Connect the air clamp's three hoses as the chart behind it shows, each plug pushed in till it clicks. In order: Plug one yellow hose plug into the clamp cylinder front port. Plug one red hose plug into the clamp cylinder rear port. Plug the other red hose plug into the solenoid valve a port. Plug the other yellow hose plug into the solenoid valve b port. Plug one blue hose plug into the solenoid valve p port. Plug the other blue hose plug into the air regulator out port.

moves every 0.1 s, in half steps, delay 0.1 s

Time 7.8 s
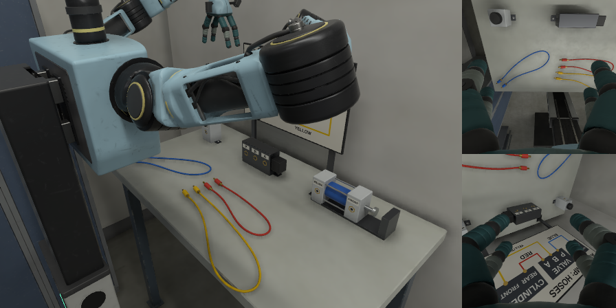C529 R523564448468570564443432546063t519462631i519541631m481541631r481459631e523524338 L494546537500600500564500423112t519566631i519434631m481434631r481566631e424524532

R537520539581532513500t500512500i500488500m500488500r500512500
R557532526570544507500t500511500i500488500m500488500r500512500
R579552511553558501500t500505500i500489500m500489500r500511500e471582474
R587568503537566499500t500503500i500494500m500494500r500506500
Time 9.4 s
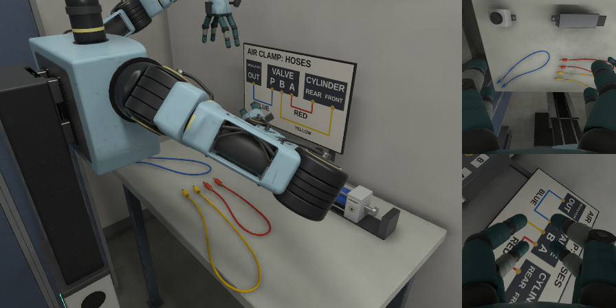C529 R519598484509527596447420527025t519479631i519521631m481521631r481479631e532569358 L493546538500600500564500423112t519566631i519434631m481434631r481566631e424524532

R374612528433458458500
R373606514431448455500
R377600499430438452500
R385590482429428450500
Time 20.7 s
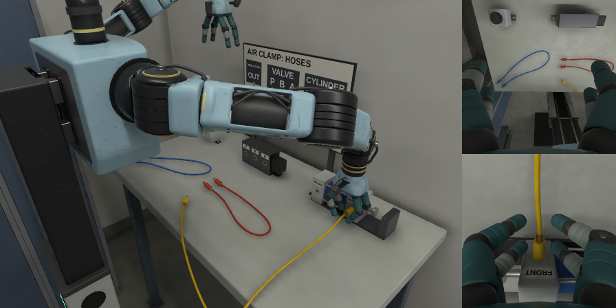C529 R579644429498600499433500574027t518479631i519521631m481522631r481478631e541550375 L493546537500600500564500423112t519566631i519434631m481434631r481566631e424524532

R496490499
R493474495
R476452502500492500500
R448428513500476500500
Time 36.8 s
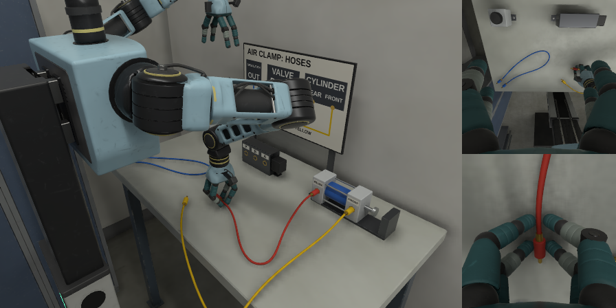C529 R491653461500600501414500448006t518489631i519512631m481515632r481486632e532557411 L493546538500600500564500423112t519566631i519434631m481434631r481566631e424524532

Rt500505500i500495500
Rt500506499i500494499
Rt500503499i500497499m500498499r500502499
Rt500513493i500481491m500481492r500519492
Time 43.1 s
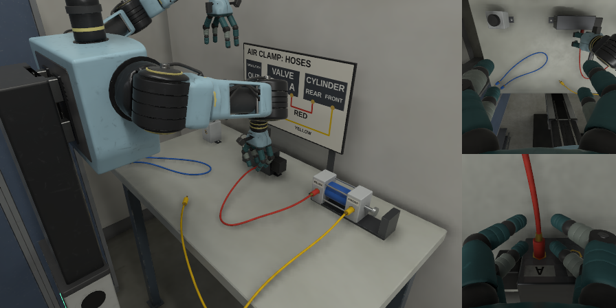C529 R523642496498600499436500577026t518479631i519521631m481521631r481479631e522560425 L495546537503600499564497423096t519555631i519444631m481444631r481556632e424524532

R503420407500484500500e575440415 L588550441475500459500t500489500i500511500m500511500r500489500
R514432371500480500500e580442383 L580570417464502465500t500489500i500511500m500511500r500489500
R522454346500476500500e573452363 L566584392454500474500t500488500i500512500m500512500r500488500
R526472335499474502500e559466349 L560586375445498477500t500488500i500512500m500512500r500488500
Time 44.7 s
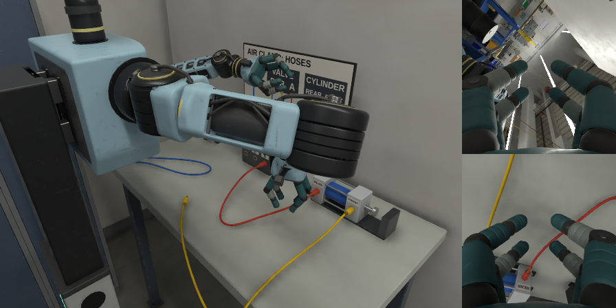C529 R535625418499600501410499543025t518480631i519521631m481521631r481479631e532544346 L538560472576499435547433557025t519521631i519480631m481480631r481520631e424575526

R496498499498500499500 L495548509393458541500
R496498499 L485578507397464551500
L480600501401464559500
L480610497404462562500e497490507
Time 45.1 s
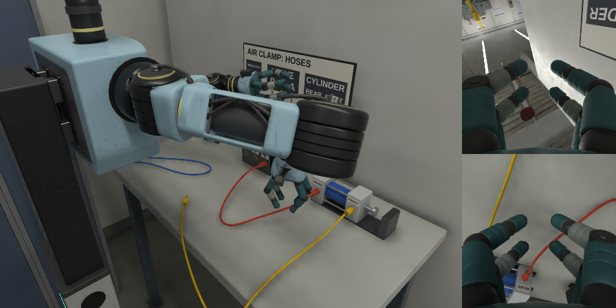C529 R535625417500600500410500543025t518480631i519521631m481521631r481479631e532544345 L538567473591487460539489591025t519520631i519480631m481480631r481520631e418579525

L476616495410456564500
L467624498415450568500
L449634500421446573500
L430642499429446576500
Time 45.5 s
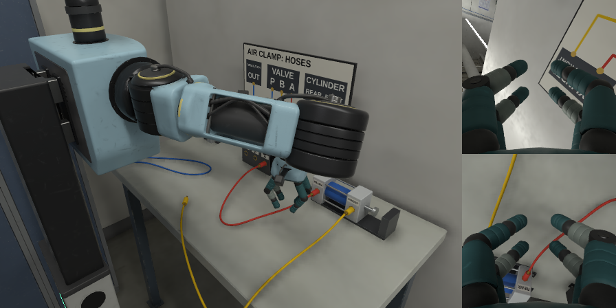C529 R536625417500600500410500543025t518480631i519521631m481521631r481479631e532544345 L535587474599507486509546588025t519520631i519480631m481480631r481520631e418579525

L412644495436446579500
L398640487443448579500e488534476
L386632479450450577500e490534475
L378620471456454577500
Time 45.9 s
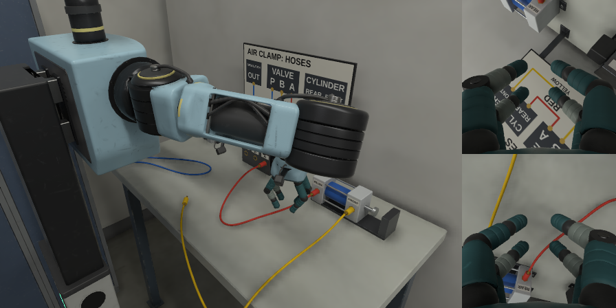C529 R535625417500600500410500543025t518480631i519521631m481521631r481479631e532544345 L521611473588546505461568562025t519520631i519480631m481480631r481520631e415585522

L368608465460456577500
L361596461464460578500
L352580455469462578500
L347564451472466579500e493530467
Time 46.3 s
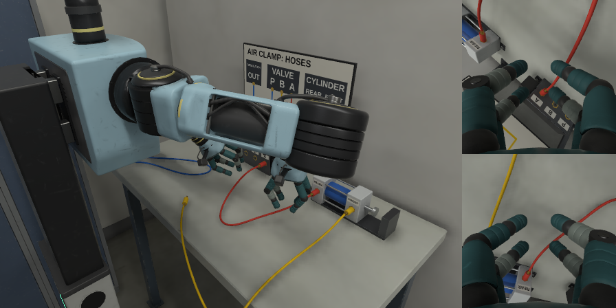C529 R536625417500600500410500543025t518480631i519521631m481521631r481479631e532544345 L500630468559580508423554533025t519520631i519480631m481480631r481520631e413591517

L344548448477470579500
L345530446481476578500
L362516452485482567500
L394504464491488552500
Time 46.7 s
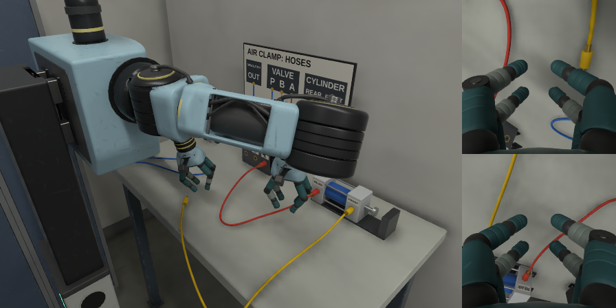C529 R535625417500600500410500543025t518480631i519521631m481521631r481479631e532544345 L474638459520598503403519514025t519520631i519480631m481480631r481520631e410596512

L432500477494494534500
L466498489
hold
hold
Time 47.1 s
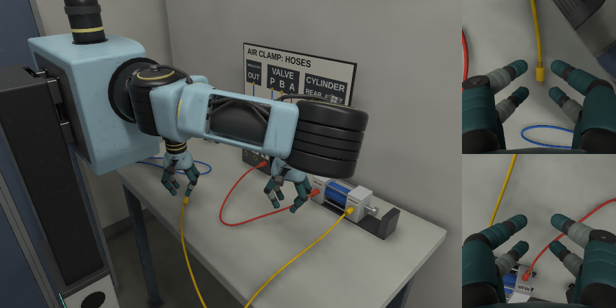C529 R535625417500600500410500543025t518480631i519521631m481521631r481479631e532544346 L462638455501600500400501510025t519520631i519480631m481480631r481520631e409599509

hold
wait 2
L497500501
R497498503 L496500500
hold
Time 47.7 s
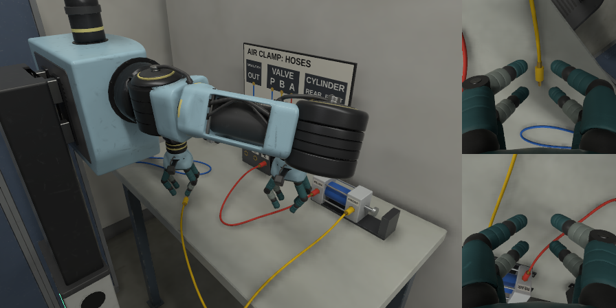C529 R535625417500600500410500543025t518480631i519521631m481521631r481479631e532544346 L462638456500600500400500510025t519520631i519480631m481480631r481520631e409599509

hold
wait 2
L497506501
L497516501500498500500
L497536501
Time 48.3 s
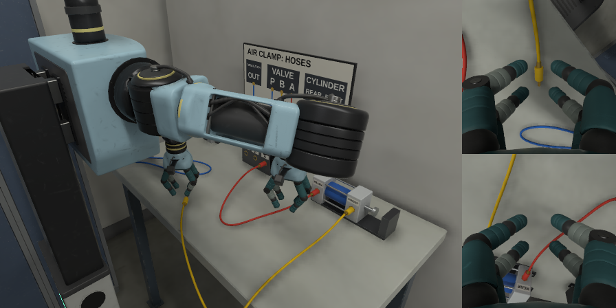C529 R535625418500600500410500543025t518480631i519521631m481521631r481479631e532544346 L462638455500600500400500510025t519520631i519480631m481480631r481520631e409599509

L497552501
L499564504500498500500
L497566503t500495500i500505500m500505500r500495500
L497556503500498500500
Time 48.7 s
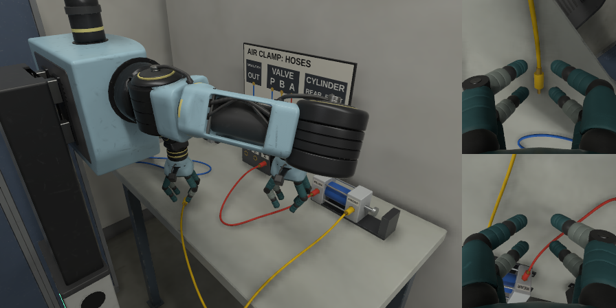C529 R535625418500600500410500543025t518480631i519521631m481521631r481479631e532544346 L462646456500600500400500509025t519520631i519480631m481480631r481520631e407599508

L497540501t500495500i500505500m500505500r500495500
L497522501t500495500i500505500m500505500r500495500
Lt500495500i500505500m500505500r500495500
Lt500495500i500505500m500505500r500498500
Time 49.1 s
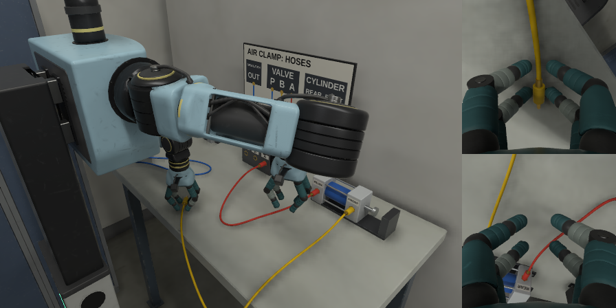C529 R535625418500600500410500543025t518480631i519521631m481521631r481479631e532544346 L462653456499600500400499508014t519515631i519485631m481485631r481515631e406600507

Lt500495500i500505500m500499500r500500499
Lt500495500i500505500m500499500
Lt500495500i500505500
Lt500494500i500506500
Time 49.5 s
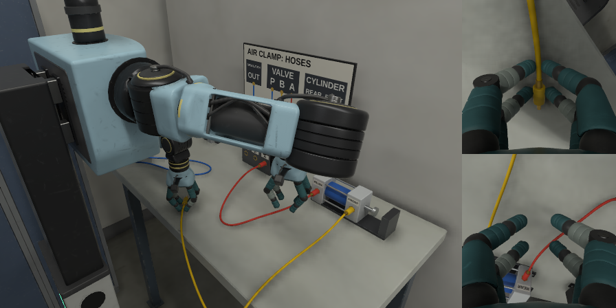C529 R535625418500600500410500543025t518480631i519521631m481521631r481479631e532544346 L462653456500600500400500508004t519510632i519489631m481485631r481515631e406600507

Lt500493499i500507499r500501500
Lt500492497i500510496m500510497r500493498
Lt500481489i500527484m500526487r500476489
Lt500471481i500540471m500538475r500463477
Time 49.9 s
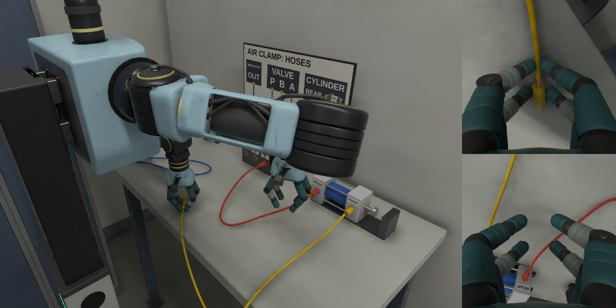C529 R535625418500600500410500543025t518480631i519521631m481521631r481479631e532544346 L462653456500600500400500508003t519509633i519489633m481485631r481515631e406600508

Lt500469479i500543466m500540471r500460473
hold
L499494502
L501480503
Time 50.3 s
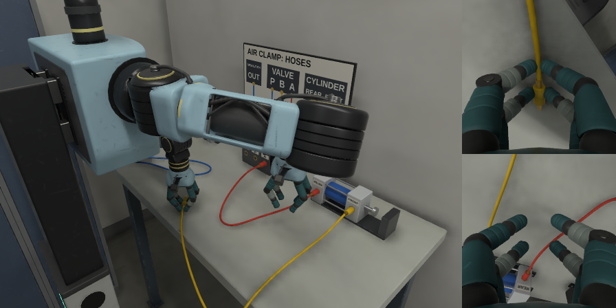C529 R535625418500600500410500543025t518480631i519521631m481521631r481479631e532544346 L462653456499600500400499508002t519509632i519490632m481488631r481513630e406600507

L507452509500508500500r500462473
R496498499 L513416516500522500500e531478525
L530400533500536500500
L554404556500546500500
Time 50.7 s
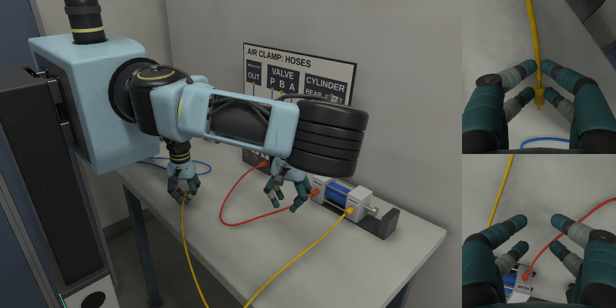C529 R535625418500600500410500543025t518480631i519521631m481521631r481479631e532544346 L464645458500600500401500514002t519509632i519490632m481488631r481513630e407599509

L575428579500550500500
L591456594500550500500
L598480603500550500500
L602496604500550500500
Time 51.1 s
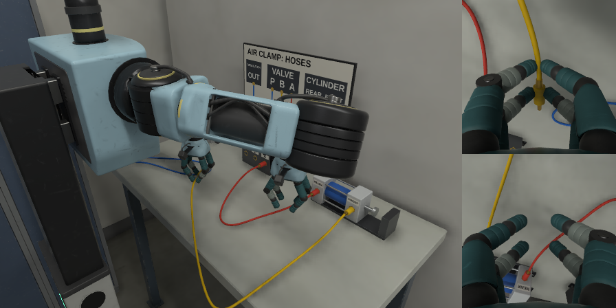C529 R535625418500600500410500543025t518480631i519521631m481521631r481479631e532544346 L476634470499600500408499540002t519509632i519490632m481488631r481513630e415592516

L601504606498550499500
L601508606498550499500
L599522601498550499500
L593540593501548498500
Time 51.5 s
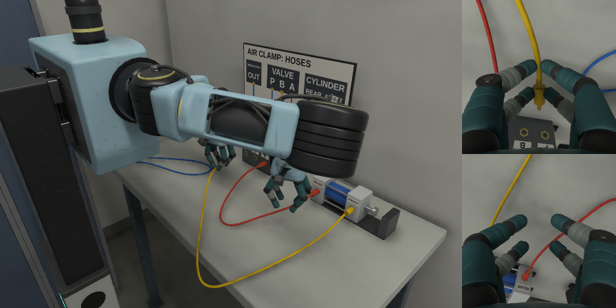C529 R535624418500600500410500543025t518480631i519521631m481521631r481479631e532544346 L492635487498600499423499564002t519509632i519490632m481488631r481513630e423585519

L576552576501540498500
L554550555
L531536531501512496500
hold
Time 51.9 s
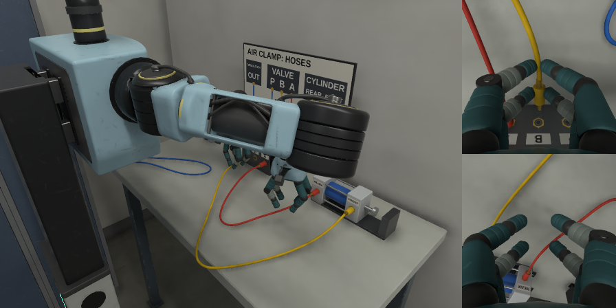C529 R535625418500600500410500543025t518480631i519521631m481521631r481479631e532544345 L505643499497600498438499578002t519508632i519490632m481488631r481513630e431581517

L502508505
hold
hold
hold
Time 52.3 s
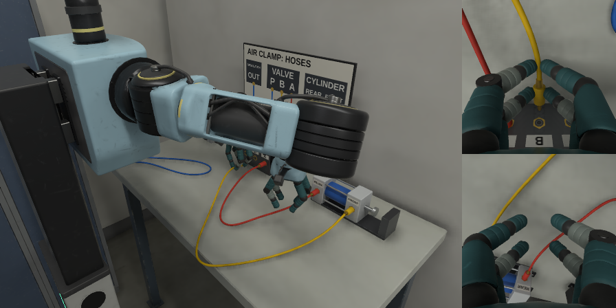C529 R535624418500600500410500543025t518480631i519521631m481521631r481479631e532544345 L506644500499600499438500579002t519508632i519490632m481488631r481513630e432581516

L508498507
L520498516
L526498521
L526498521
L521498518500500500500
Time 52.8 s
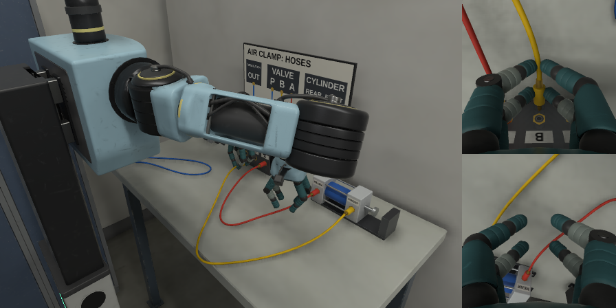C529 R535624418500600500410500543025t518480631i519521631m481521631r481479631e532544345 L509644502499600499438500579002t519508632i519490632m481488631r481513630e434580515

L517498517
L517498517
L517498517
L521498518
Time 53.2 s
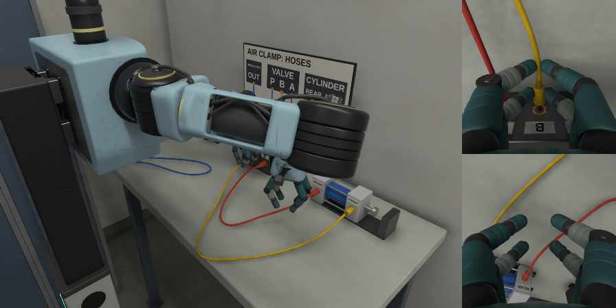C529 R535625418500600500410500543025t518480631i519521631m481521631r481479631e532544345 L513644504498600499438500579002t519508632i519490632m481488631r481513630e438579513

L522498521
R499500502 L519500518
L514500514
L499500502
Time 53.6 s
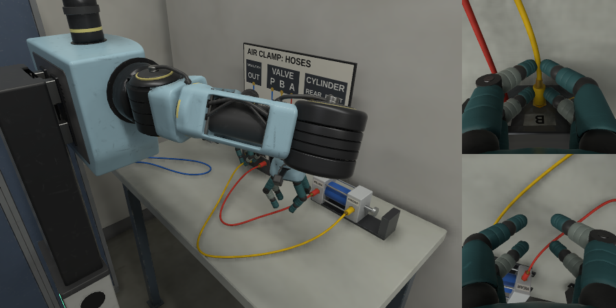C529 R535624417500600500410500543025t518480631i519521631m481521631r481479631e532544346 L515644506498600499438500579002t519508632i519490632m481488631r481513630e441577511

L491500495
L489500494
L489500494
hold
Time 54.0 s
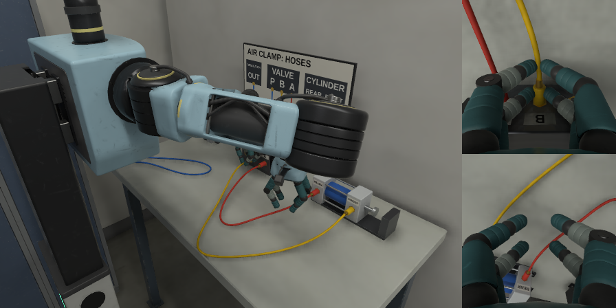C529 R536625418500600500410500543025t518480631i519521631m481521631r481479631e532544346 L515644506498600499438500579002t519508632i519490632m481488631r481513630e440578512

hold
hold
hold
L494500498t500472481i500539471m500536475r500465476
L496500499t500487491i500522486m500520489r500480489
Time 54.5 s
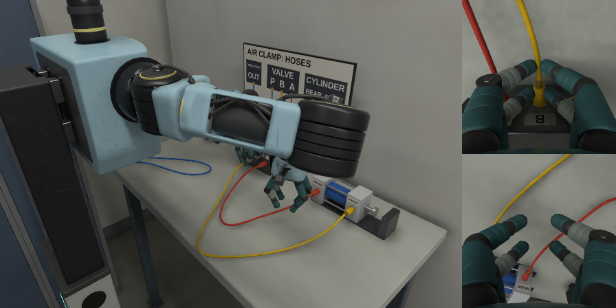C529 R536625418500600500410500543025t518480631i519521631m481521631r481479631e532544345 L515644506499600499438500579002t519508632i519490632m481488631r481513630e439578513

L496498499t500505498i500498497m500499499r500500499
Lt500511499i500489499m500491500r500507500
Lt500513500i500487500m500490501r500508501
Li500488501m500490501r500508501
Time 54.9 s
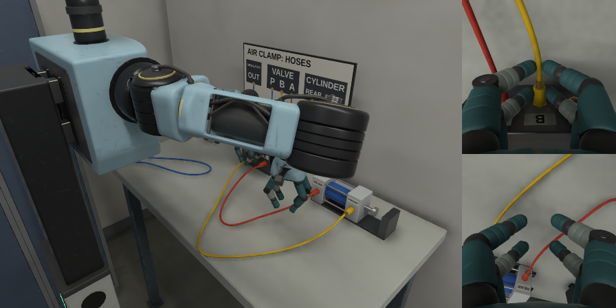C529 R535625418500600500410500543025t518480631i519521631m481521631r481479631e532544345 L515644506499600499438500579008t519512630i519488630m481486630r481515630e440578512

L497500501t500503501i500495501m500496501r500504501
Li500499500r500501500
Lt500499500i500501500m500501500r500499500
L494490498
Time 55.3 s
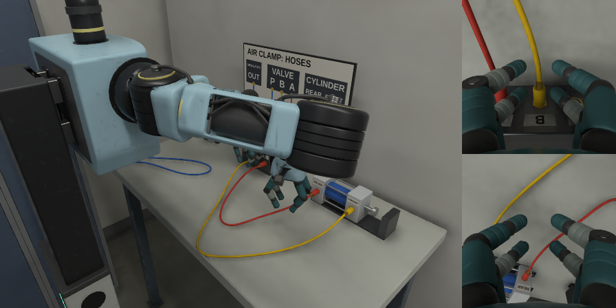C529 R535625418500600500410500543025t518480631i519521631m481521631r481479631e532544346 L515644506498600499438500579027t519521631i519478631m481478631r481522631e440578512

L493476497
L475452497500488500500
L447430504500468500500e455492547
L410428513500444500500
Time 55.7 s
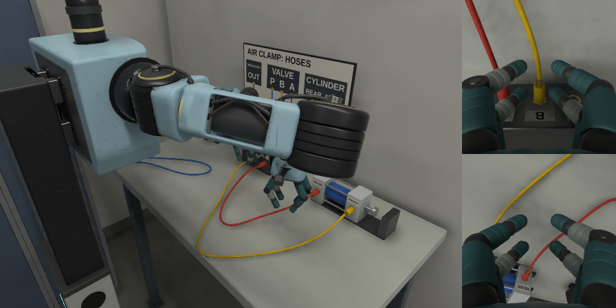C529 R535625418500600500410500543025t518480631i519521631m481521631r481479631e532544346 L514641506499600499438500578026t519521631i519479631m481479631r481521631e439577514

L377444526500426500500
L354468537499416502500
L345486544499410502500
L341494547499410504500
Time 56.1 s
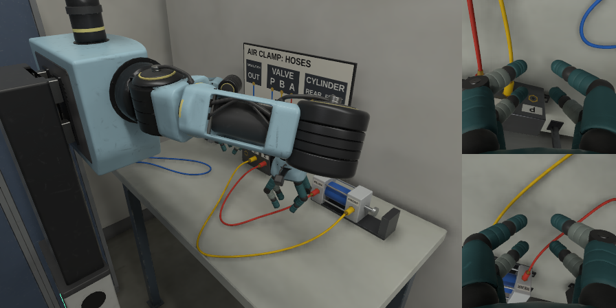C529 R535625418500600500410500543025t518480631i519521631m481521631r481479631e532544346 L498631509500600499415501552026t519521631i519479631m481479631r481521631e422579524

L341498549499410504500
L339500548499410504500
L339502548501408503500
L339500547501408503500
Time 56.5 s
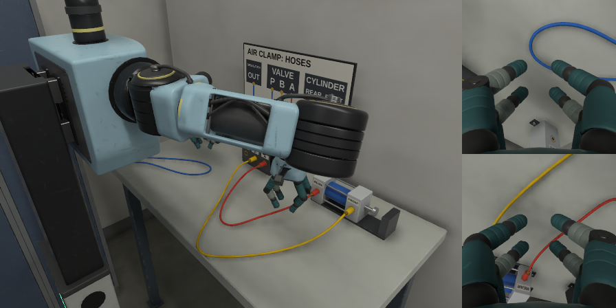C529 R535625418500600500410500543025t518480631i519521631m481521631r481479631e532544345 L473631517501600499400501505026t519521631i519479631m481479631r481521631e397579530

L339500547501408503500
L341500547499410502500
L341500547499410504500
L341500547499410504500
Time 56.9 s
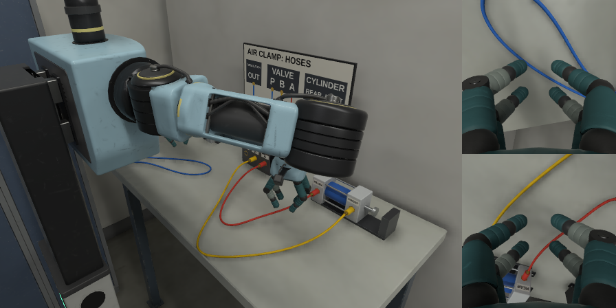C529 R535624418500600500410500543025t518480631i519521631m481521631r481479631e532544346 L448631524501600500411501455026t519521631i519479631m481479631r481521631e371567530

L342500545499410502500
L346508545499410502500e445330464
L353522543499412502500e465366463
L377534537499422502500
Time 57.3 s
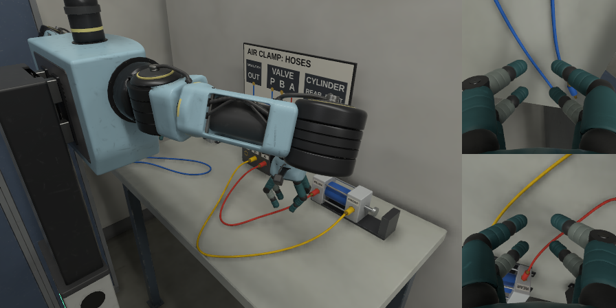C529 R535624418500600500410500543025t518480631i519521631m481521631r481479631e532544346 L423632532500600499443500418026t519521631i519479631m481479631r481521631e357538527

L409538526501442503500
L443532515501462503500
hold
hold
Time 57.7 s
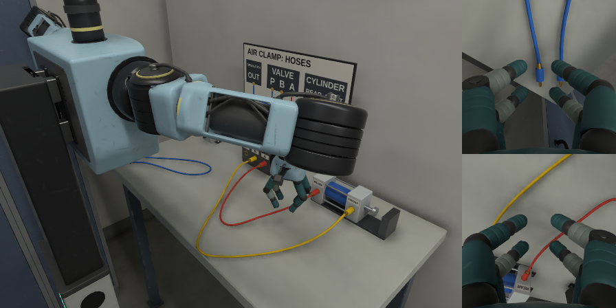C529 R535624418500600500410500543025t518480631i519521631m481521631r481479631e532544346 L406637537500600499477499403026t519521631i519479631m481479631r481521631e354528523

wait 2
L499500497
hold
L499500497
hold
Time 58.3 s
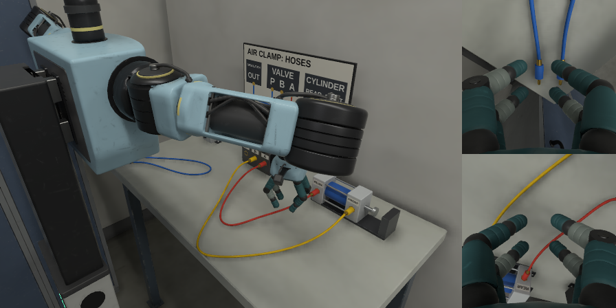C529 R535624418500600500410500543025t518480631i519521631m481521631r481479631e532544346 L405638537499600499480499402026t519521631i519479631m481479631r481521631e354528523

L500500496
hold
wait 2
L501506498
L501516498501500498500
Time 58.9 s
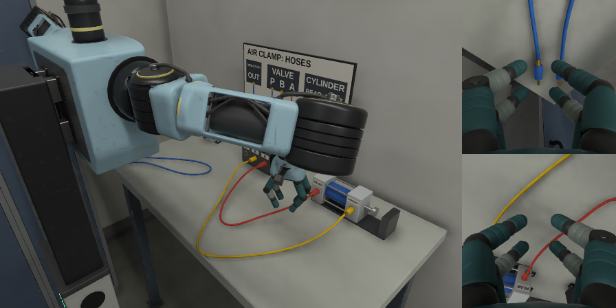C529 R535624418500600500410500543025t518480631i519521631m481521631r481479631e532544346 L405639537499600499480499402026t519521631i519479631m481479631r481521631e354528523

L501534498
L501550498
L501562498
L501566498500498500500t500495500i500505500m500506500r500495500
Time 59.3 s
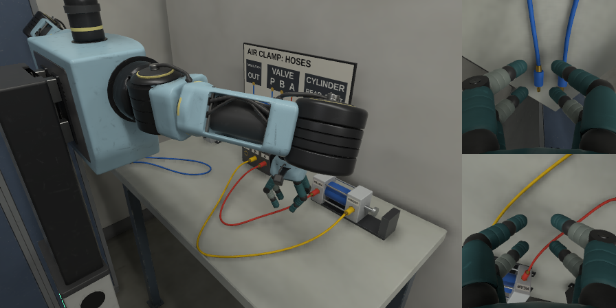C529 R535624418500600500410500543025t518480631i519521631m481521631r481479631e532544346 L405644537500600499480499402026t519521631i519479631m481479631r481521631e355532524

L499554497
L499538497t500495500r500495500
L499520497t500495500i500505500m500506500r500495500
L499508497503500499500t500495500i500505500m500506500r500495500
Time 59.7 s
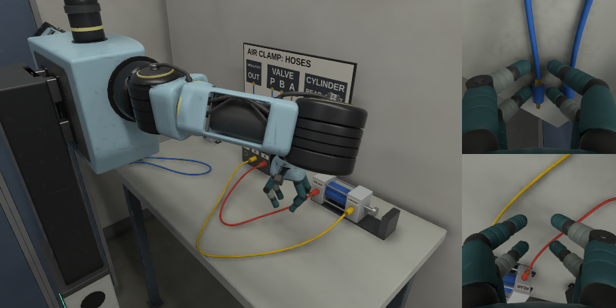C529 R535624418500600500410500543025t518480631i519521631m481521631r481479631e532544346 L405653537500600499481499402017t519516631i519484631m481484631r481516631e356540526

Lt500495500i500505500m500506500r500495500
Lt500495500i500505500m500500499r500501500
Lt500495500i500505500m500500499r500501499
Lt500495500i500505500
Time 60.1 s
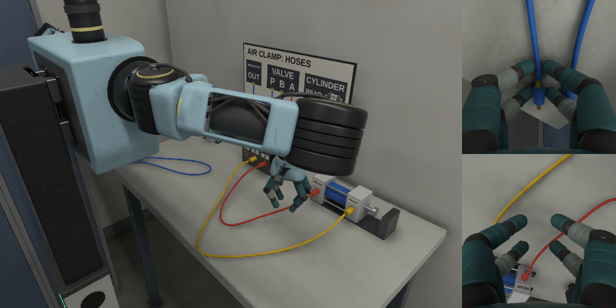C529 R535625418500600500410500543025t518480631i519521631m481521631r481479631e532544346 L405653537500600500481500402005t519510631i519489631m481486632r481515632e356541526

Lt500495500i500506500
Lt500494500
L500502500t500497499i500504499m500502500r500499500
Lt500486493i500521490m500519492r500482493
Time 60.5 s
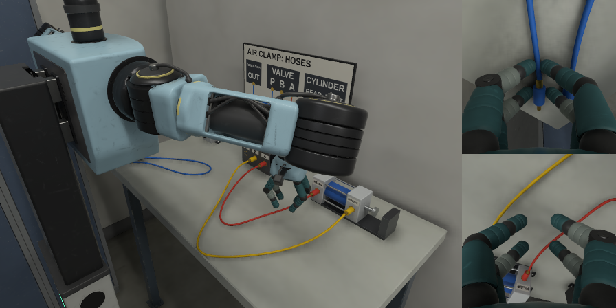C529 R535624418500600500410500543025t518480631i519521631m481521631r481479631e532544346 L405653537501600500481500402004t519508633i519489633m481485631r481516631e356541526

Lt500476485i500535477m500533481r500467482
Lt500469479i500543466m500540471r500460472
L501494498
L503478499500502500500i500542467
